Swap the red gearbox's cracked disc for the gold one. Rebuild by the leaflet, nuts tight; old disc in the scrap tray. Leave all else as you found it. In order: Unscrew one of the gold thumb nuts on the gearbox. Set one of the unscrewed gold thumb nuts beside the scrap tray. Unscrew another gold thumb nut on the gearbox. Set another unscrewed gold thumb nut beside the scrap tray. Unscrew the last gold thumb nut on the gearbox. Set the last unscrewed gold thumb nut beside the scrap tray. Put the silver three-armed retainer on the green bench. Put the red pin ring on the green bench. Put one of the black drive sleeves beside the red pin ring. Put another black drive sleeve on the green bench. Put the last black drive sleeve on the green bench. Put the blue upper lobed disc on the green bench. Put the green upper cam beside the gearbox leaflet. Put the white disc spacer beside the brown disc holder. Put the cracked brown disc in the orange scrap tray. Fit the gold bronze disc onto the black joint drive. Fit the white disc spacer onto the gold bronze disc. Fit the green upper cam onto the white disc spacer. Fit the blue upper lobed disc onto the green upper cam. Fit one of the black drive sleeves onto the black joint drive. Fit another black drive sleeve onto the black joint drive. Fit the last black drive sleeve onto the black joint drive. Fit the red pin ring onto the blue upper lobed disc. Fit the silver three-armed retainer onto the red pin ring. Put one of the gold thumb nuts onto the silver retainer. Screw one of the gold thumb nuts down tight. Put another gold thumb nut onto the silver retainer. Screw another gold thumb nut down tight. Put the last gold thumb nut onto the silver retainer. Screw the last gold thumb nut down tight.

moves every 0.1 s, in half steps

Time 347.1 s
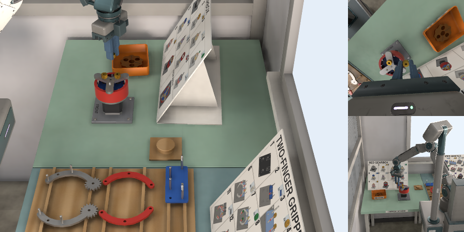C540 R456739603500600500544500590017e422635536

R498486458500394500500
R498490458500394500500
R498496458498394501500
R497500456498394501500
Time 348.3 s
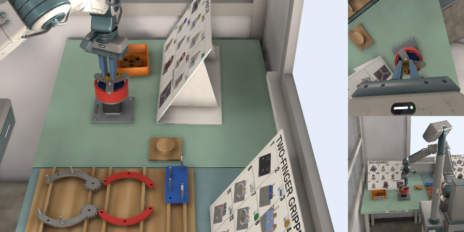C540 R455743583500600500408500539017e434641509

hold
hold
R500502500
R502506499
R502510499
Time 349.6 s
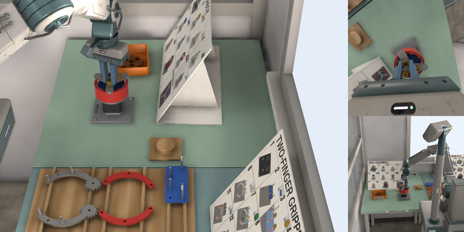C540 R455747583500600500408500539017e435643510

R500500500500536500500
R500500500500574500500
R500500500500596500500
R500500500500606500500
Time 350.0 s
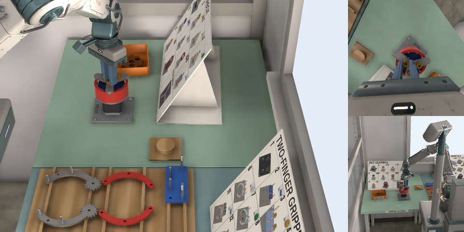C540 R455747583500600500434500575017e432640513

R500500500502608499500
R500500500502608499500
R500500500503610501500
R500500500503610501500
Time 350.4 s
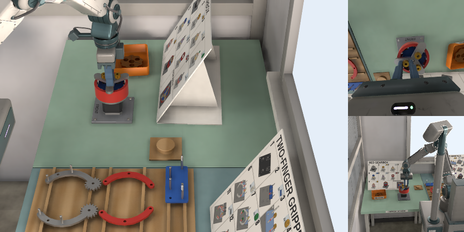C540 R455747582500600500510500600017e426634519

R498500501500610500500
R498500501500610500500
R499500503502610499500
R499500503502608499500
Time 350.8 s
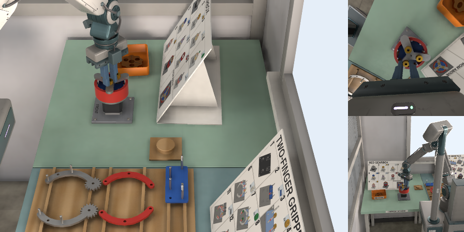C540 R455747582500600500579500561017e420630526

R499500503502608499500
R501500502502610499500
R502500504502610499500
R502500504502608499500
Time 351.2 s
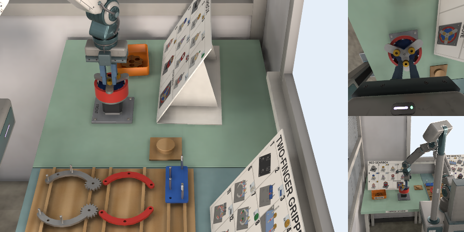C540 R455747582500600499599500484017e415628532

R502500504502608499500
R502500504504610498500
R502500504504610498500
R502500504502610499500
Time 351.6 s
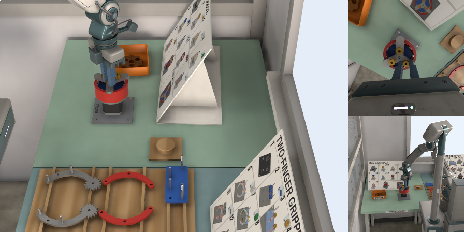C540 R455748582500600500556500417017e410627538

R504500503502610499500
R504500503502610499500
R504502503502608499500
R504502503502608499500
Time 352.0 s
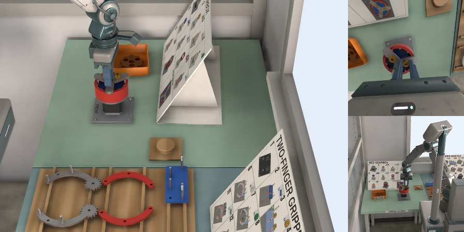C540 R455748582500600499479499402017e405627544

R503502501502610499500
R503502501502610499500
R503502501502610499500
R502502499502610499500
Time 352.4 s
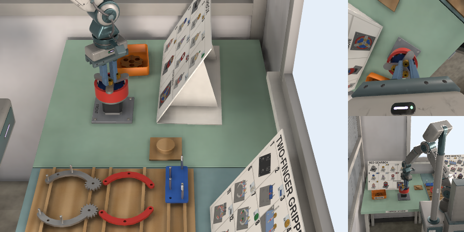C540 R455748582500600499414499449017e401627549

R502502499502608499500
R502502499502608499500
R502502499502610499500
R502502499500608500500
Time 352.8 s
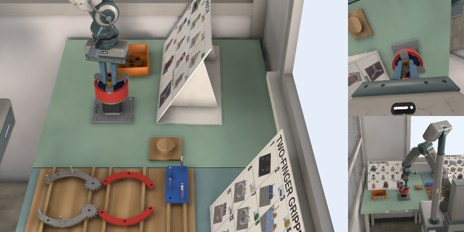C540 R455748582500600500404500527017e397628555

R501502497500600500500
R499502498500586500500
R499502498500552500500
R499502498500520500500
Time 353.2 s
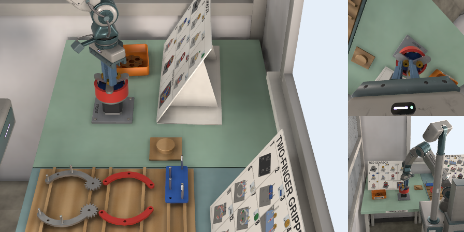C540 R455748582500600500436500577017e393630560

hold
hold
R499502498500498500512
hold
